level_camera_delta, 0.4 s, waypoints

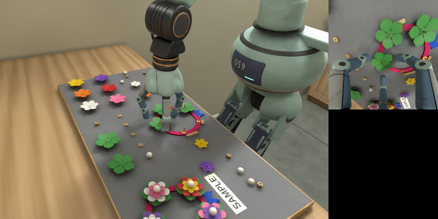R 14 389 530, -1 100 -1, 93 0 -36, 67, tips 0 -42 147, 36 21 147, -36 21 146. Base. Camera 437, 3 56 83, 100 -5 0

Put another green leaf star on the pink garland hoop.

R483474489500519500505t500498500i503501500m498501500 B500500500
